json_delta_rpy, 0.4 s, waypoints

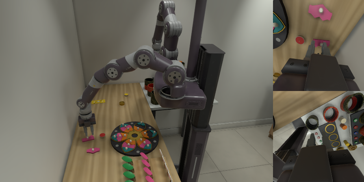R 142 -408 1102, 0 1 -100, 0 -100 -1, 26. L 535 172 867, -2 0 -100, 93 36 -2, 26. Base. Camera 161 970 1574, 9 -89 -45, -99 -10 0

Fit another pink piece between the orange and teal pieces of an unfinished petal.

{"right": {"position": {"x": -1.4, "y": -0.8, "z": 0.2}}, "left": {"position": {"x": 15.6, "y": 5.1, "z": -0.5}, "rotation": {"roll": 0.0, "pitch": -0.5, "yaw": 0.3}}, "base": {"forward": 0.1, "left": 0.0, "turn_left": 0.0}}
